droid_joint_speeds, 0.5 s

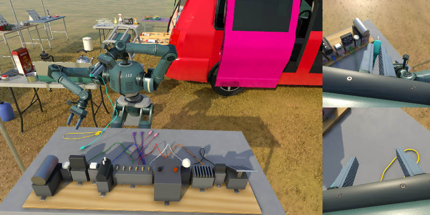R joints 111 38 -117 120 -123 79 108, 501 -181 131, 61 -22 -76, -34 -94 0, 74. L joints 156 30 -113 100 -68 49 41, 473 21 495, 72 -44 -54, -52 -86 0, 12. Torso joints 311. Base. Camera 1338 608 894, -83 -20 -52, -25 97 2

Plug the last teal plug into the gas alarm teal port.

[-0.14, -0.65, 0.19, -0.25, 0.23, 0.37, 0.51, 0.18, -0.12, 0.26, 0.09, 0.52, -0.16, 0.41, 0.43, 1.00, 0.001, 0.000, 0.000, 0.000]
